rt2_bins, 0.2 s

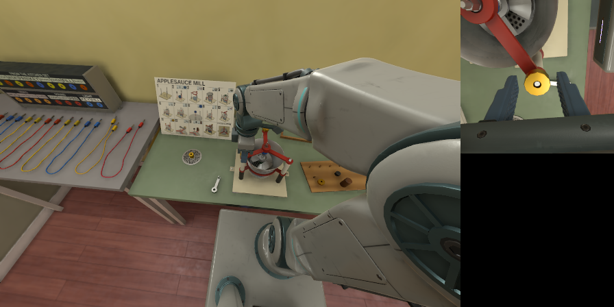R 323 147 203, 0 0 -100, -100 -2 0, 43. Base. Camera -4 159 651, 58 7 -81, 12 -99 0

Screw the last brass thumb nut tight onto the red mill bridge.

0 128 125 146 128 128 131 154 128 128 128
